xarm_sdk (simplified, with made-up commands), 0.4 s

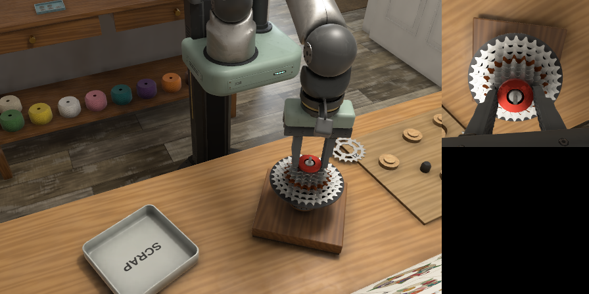R 645 -123 152, 0 0 -100, -45 -89 0, 41. Base. Camera 1123 -512 711, -68 30 -66, 41 91 0
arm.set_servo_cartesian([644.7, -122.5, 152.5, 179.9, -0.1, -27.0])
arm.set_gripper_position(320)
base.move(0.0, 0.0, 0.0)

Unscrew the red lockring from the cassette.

arm.set_servo_cartesian([646.0, -122.0, 152.5, 180.0, 0.0, 26.6])
arm.set_gripper_position(243)
